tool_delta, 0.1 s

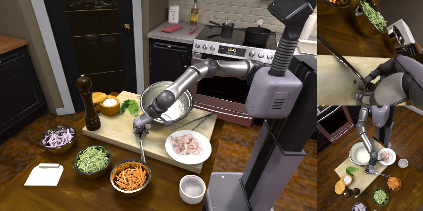R -68 645 670, -5 100 7, -97 -4 -22, 10, tips 13 23 104, 13 56 105, 5 36 62, -8 34 55. Camera 1613, 1 59 81, 100 -1 0

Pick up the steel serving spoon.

R495492500502500505499t500500500i499500500m500500500r500500500
